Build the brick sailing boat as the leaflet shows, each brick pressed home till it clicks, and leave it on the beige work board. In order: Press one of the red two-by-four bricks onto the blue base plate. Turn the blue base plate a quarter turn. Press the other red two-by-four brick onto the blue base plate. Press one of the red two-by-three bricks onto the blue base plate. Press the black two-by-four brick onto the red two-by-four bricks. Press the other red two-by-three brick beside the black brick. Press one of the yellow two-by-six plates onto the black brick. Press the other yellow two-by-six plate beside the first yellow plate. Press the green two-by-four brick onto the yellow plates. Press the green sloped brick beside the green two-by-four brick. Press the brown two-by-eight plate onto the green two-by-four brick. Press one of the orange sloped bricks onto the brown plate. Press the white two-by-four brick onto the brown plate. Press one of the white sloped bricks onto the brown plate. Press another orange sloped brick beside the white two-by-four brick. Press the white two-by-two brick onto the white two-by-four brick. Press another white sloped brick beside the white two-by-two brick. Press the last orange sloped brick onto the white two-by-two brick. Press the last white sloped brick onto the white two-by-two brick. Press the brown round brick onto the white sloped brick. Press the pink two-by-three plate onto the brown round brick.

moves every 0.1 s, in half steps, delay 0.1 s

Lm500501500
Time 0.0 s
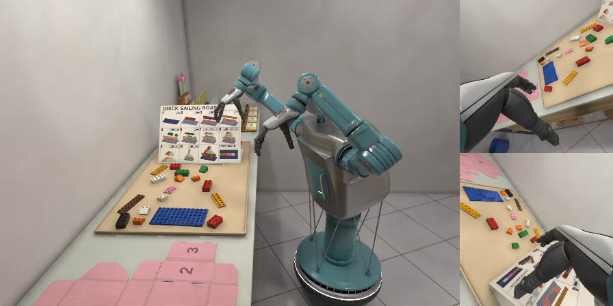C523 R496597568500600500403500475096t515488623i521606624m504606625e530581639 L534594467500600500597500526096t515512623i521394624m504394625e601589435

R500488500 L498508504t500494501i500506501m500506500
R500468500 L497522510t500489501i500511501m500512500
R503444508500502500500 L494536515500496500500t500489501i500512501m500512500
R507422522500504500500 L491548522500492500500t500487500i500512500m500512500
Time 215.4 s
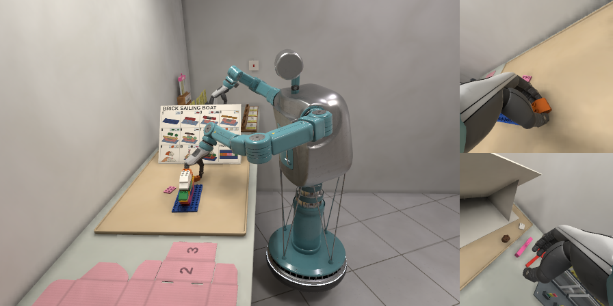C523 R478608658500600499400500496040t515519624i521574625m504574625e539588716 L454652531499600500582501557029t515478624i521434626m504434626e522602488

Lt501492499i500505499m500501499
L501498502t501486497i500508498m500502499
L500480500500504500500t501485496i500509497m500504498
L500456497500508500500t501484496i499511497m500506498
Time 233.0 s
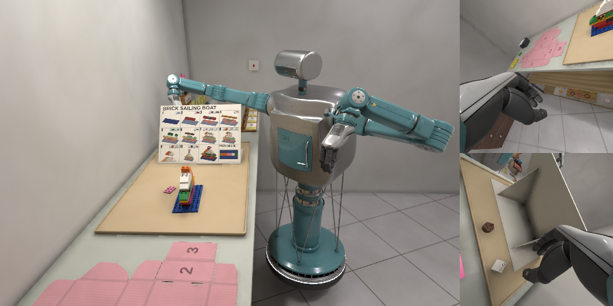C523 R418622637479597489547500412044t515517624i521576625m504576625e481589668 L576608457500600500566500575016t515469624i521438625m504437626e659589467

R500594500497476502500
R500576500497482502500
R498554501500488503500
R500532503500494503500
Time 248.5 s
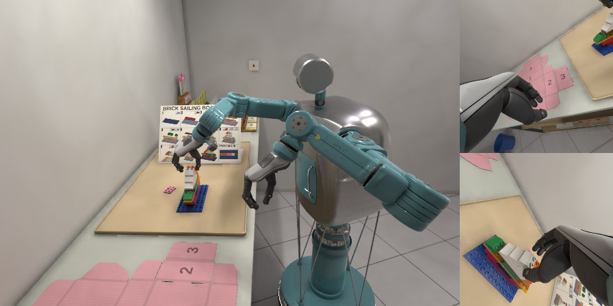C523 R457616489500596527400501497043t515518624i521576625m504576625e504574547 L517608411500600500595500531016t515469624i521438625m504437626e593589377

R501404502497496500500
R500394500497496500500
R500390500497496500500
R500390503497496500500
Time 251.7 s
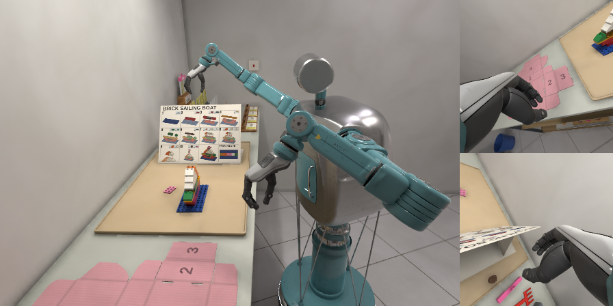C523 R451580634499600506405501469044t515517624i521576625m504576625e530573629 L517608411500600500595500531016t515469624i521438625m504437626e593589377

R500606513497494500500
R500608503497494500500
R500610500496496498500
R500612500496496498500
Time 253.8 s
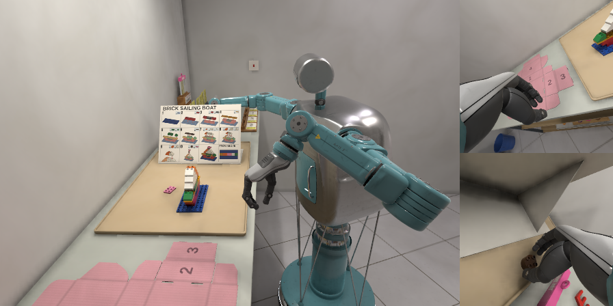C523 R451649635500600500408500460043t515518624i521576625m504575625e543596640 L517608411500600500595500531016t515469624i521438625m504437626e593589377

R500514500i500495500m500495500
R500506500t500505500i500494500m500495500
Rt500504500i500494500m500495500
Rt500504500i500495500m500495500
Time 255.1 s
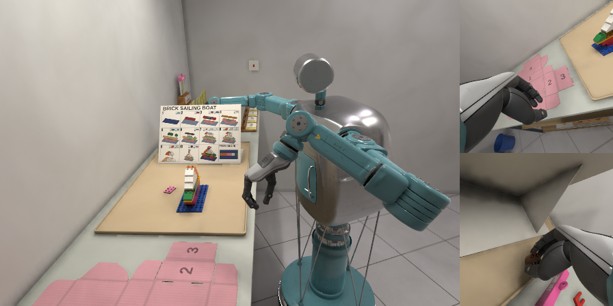C523 R451641635500600500410500456025t515526624i522566625m504567625e541594640 L517608411500600500595500531016t515469624i521438625m504437626e593589377

R500394500502478499500
R500392500502476499500t501512497i499493498m500496499
R499392498499476498500t501513497i499492498
R502392496500478500500t501514497i499491498m500495499
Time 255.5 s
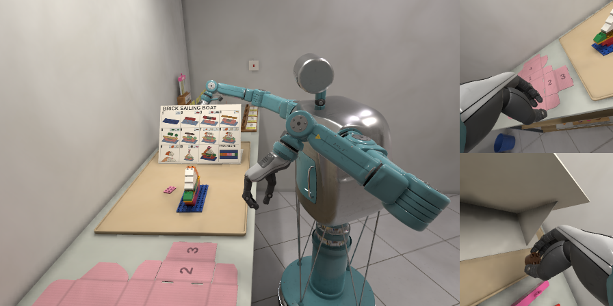C523 R451618635500600500419500441025t515526624i521566625m504567625e533588635 L517608411500600500595500531016t515469624i521438625m504437626e593589377

R508394491500478500500
R523400480502476499500e473444468
R537408466502476499500e496454485
R551420455500478500500t501511497i500492498m500496499e518474507
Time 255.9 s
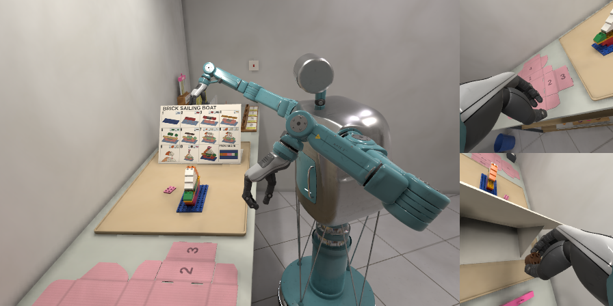C523 R454596632500600500431500428025t515527624i521566625m504567625e528577629 L517608411500600500595500531016t515469624i521438625m504437626e593589377

R563436444500478500500t501510497i500493498
R571448438500478500500t501511497
R574454435499476498500t501513496i499491497m501496498
R573458434499476498500t501514496
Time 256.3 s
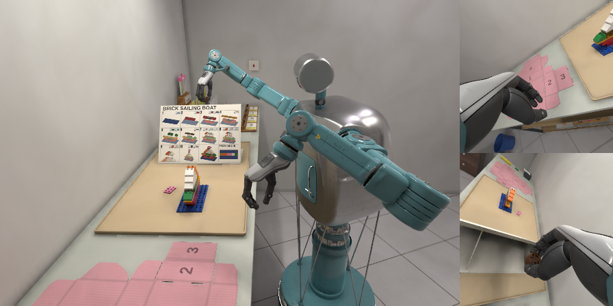C523 R468582620499600501444500417025t515526624i521566625m504567625e534577634 L517608411500600500595500531016t515469624i521438625m504437626e593589377

R574458433499476498500
R573454434499478498500
R569450432499478498500
R559440432499476498500e492472486
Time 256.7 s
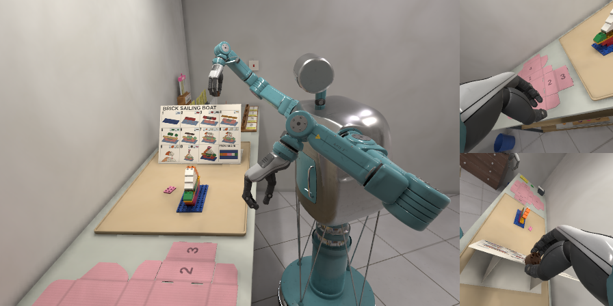C523 R484572606499600501459501409025t515527624i521566625m504567625e536576635 L517608411500600500595500531016t515469624i521438625m504437626e593589377

R544430433499476498500e482454473
R528420435499476498500t501511498i500493499e484432462
R512412440499476498500t501509498i500494499m500497499e495408451
R502416450499480498500e504402444
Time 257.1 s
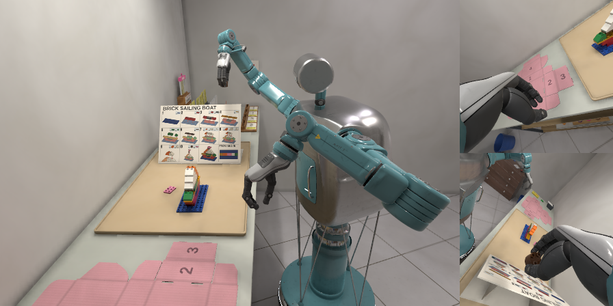C523 R492556592500600501476501403025t515526624i521566625m504567625e534561627 L517608411500600500595500531016t515469624i521438625m504437626e593589377

R497430460499484498500t501511498i499493498m500496499e512414443
R492444463500484500500t501513497i499492498e515420441
R493462468498486501500t501514496i499491497e514434449
R493504475498488501500m500495498e506484488
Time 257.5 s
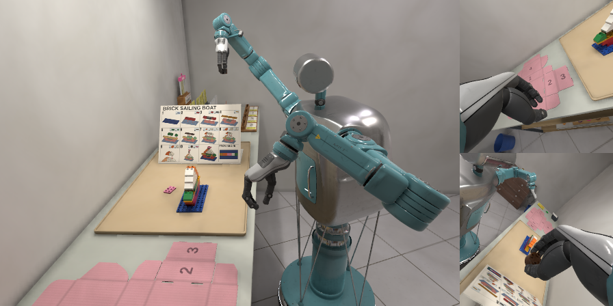C523 R491542583500600501489501401025t515526624i521566625m504567625e537544615 L517607411500600500595500531016t515469624i521438625m504437626e593589377

R495536484500490500500t501513497e495524519
R496532495t501509498i500494499m500497499
hold
hold
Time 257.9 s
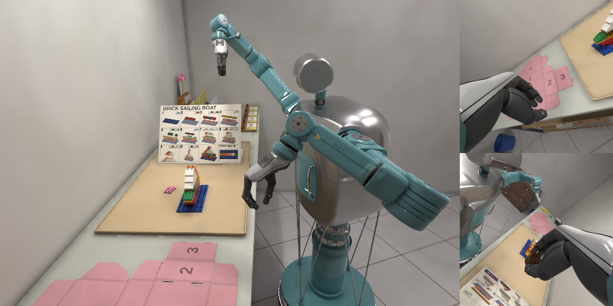C523 R490546580500600500495500400025t515526624i521566625m504567625e536547617 L517608411500600500595500531016t515469624i521438625m504437626e593589377

hold
hold
hold
R498500501
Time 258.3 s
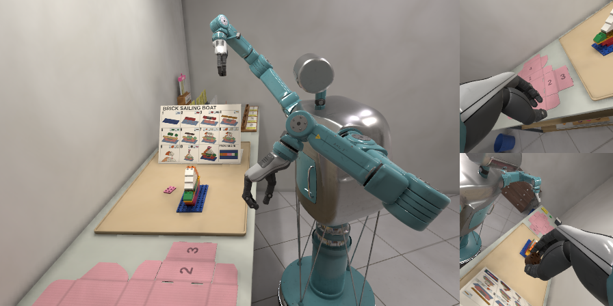C523 R490546580500600500494500400025t515526624i521566626m504567625e536547617 L517608411500600500595500531016t515469624i521438625m504437626e593589377

hold
hold
hold
hold
B500499504
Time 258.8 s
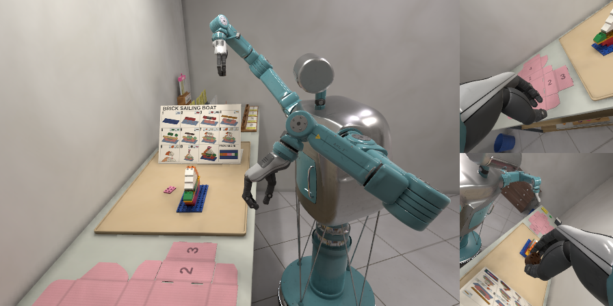C523 R490546580500600500494500400025t515526624i521566626m504567625e536547617 L517608411500600500595500531016t515469624i521438625m504437626e593589377

B501497513
B502494524
B503492535
B505490545
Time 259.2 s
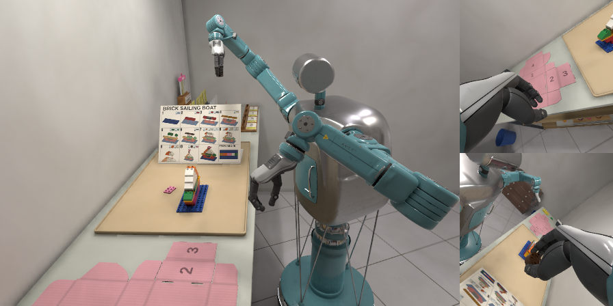C523 R485546574500600500501500400025t515526624i521566626m504567625e528547614 L523608407500600500593500537016t515469624i521438625m504437626e601589379

B506488554
B506486562
B507485568
B507484572
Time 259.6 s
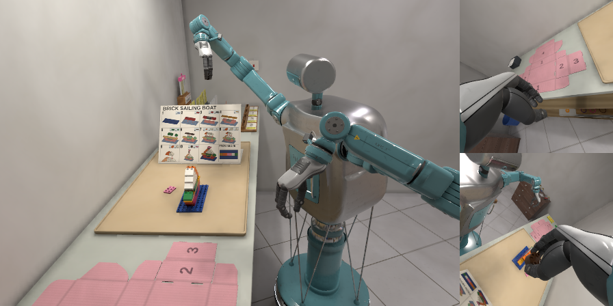C523 R472546556500600500520500402025t515526624i521566626m504567625e507547603 L541608399500600500584500554016t515469624i521438625m504437626e623589385

B507483575
B508483576
B508483575
B508484573
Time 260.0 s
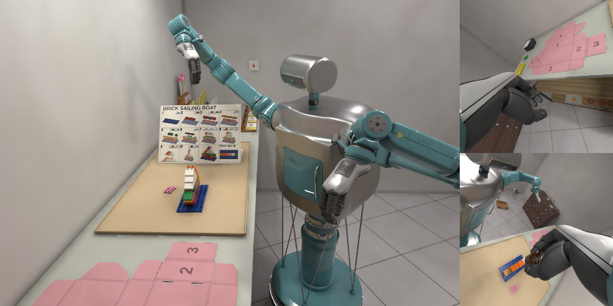C523 R462546530500600500542500409025t515526624i521566626m504567625e484547584 L565608393500600500569500572016t515469624i521438625m504437626e648589399

R500500500498500501500 B507485569
B506486563
B505488555
B505490547
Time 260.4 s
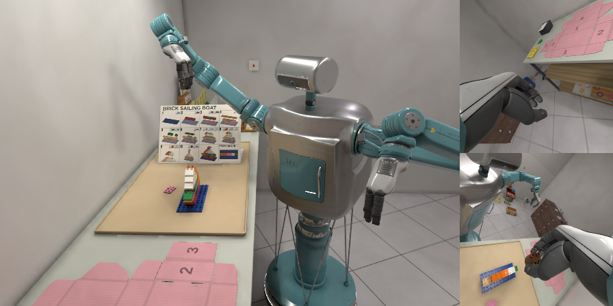C523 R458546506499600500560500420025t515526624i521566626m504567625e469547564 L586608393500600500554500584016t515469624i521438625m504437626e667589415

B504491538
B503494527
B501497515
hold
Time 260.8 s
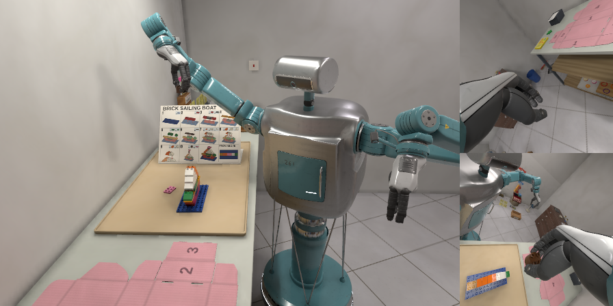C523 R457546495500600500566500425025t515526624i521566626m504567625e463547554 L595608394500600500546500589016t515469624i521438625m504437626e673589424

hold
hold
hold
hold
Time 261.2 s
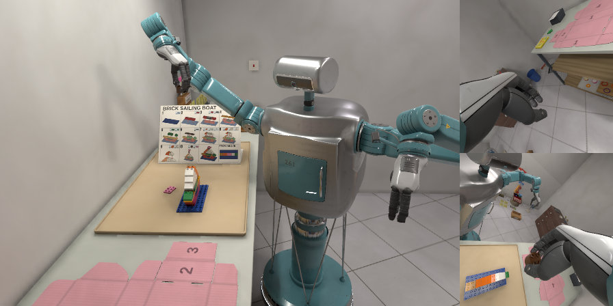C523 R457546495500600499566500425025t515526624i521566626m504567625e464547554 L595608394500600500546500589016t515469624i521438625m504437626e673589423

R500518500
R502540499e476536518
R499562498e467554523
R499578498e462568526
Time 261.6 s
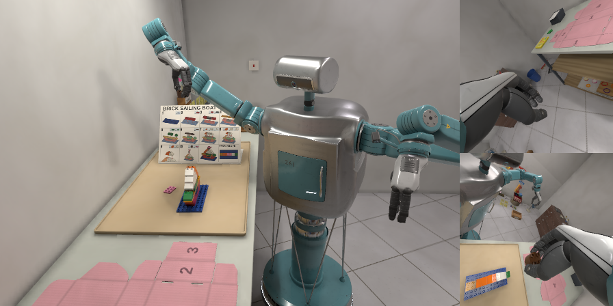C523 R458554495499600500566500425025t515526624i521566626m504567625e459554557 L595608394500600500546500589016t515469624i521438625m504437626e673589423

R500590497500498500500
R502596499
R500600497t500511498i499492498m501496499
R500602497t500512497i499491497
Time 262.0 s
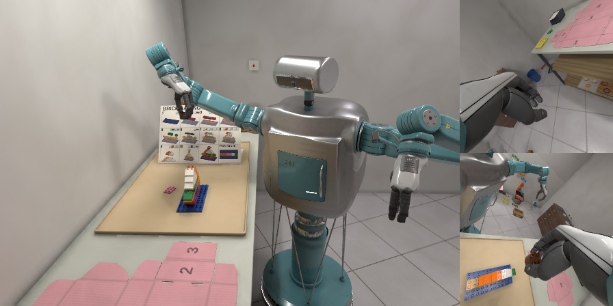C523 R458574495499600500567500426025t515526624i521566626m504567625e454568565 L595608394500600500546500589016t515469624i521438625m504437626e673589424

R500602497500498500500t501514497i499490497m501495499
R500600497
R500600497
R500598497
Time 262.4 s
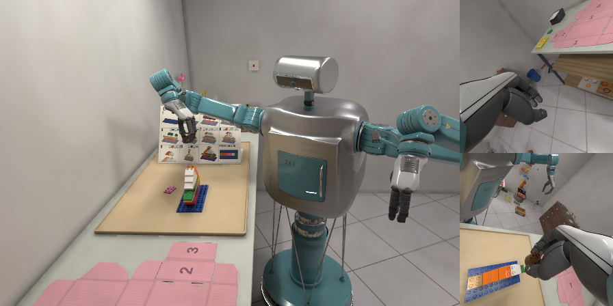C523 R458596494499600500568501426025t515526624i521566625m505567625e452579571 L595608394500600500546500589016t515469624i521438625m504437626e673589424

R502582499500498500500e504526522
R502566499e503516518
R500546497
R500534500t501510498i500494499m500497499
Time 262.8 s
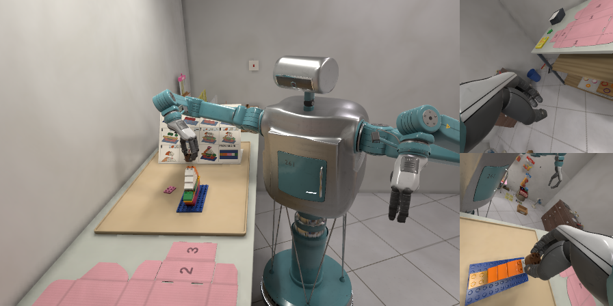C523 R458611494499600500568501427025t515526624i521566625m505567625e453584575 L595607394500600500546500589016t515469624i521438625m504437626e673589424

R500518500
hold
Ri499494498
hold
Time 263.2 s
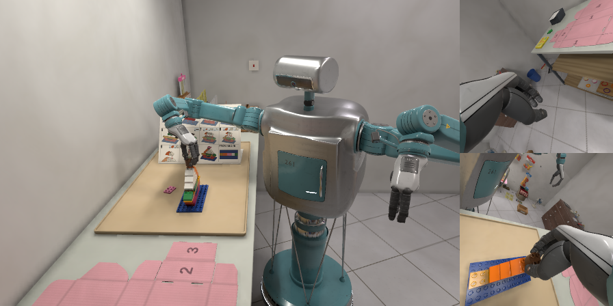C523 R458614494499600500568501427025t515526624i521566626m505567626e453585576 L595608394500600500546500589016t515469624i521438625m504437626e673589424

hold
hold
hold
R501498502
hold
